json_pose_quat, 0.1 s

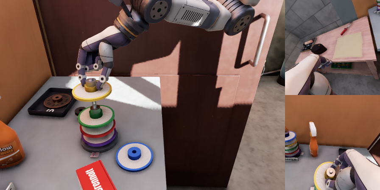R 531 -378 176, 37 24 -90, 55 -83 0, 15, tips 15 27 124, 15 68 125, 7 45 63, -10 43 56, -22 42 51. L 466 208 216, 0 0 -100, -100 0 0, 96, tips 15 12 123, 21 -106 124, 4 -106 125, -13 -107 122, -28 -104 102. Base. Camera 663 61 410, -45 -73 -52, -85 53 -1
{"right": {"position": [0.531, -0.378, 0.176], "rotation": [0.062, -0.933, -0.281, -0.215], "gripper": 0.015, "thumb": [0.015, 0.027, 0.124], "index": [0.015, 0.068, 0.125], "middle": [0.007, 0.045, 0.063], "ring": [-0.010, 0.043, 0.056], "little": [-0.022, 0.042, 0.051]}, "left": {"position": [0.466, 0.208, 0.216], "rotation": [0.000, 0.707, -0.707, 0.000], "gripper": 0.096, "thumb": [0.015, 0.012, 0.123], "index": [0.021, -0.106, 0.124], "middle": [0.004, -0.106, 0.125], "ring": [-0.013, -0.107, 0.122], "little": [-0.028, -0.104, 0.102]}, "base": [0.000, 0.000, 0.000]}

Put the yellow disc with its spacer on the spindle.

{"right": {"position": [0.531, -0.379, 0.153], "gripper": 0.000, "thumb": [0.017, 0.044, 0.119], "index": [0.017, 0.051, 0.120], "middle": [0.007, 0.044, 0.063], "ring": [-0.010, 0.042, 0.056]}}
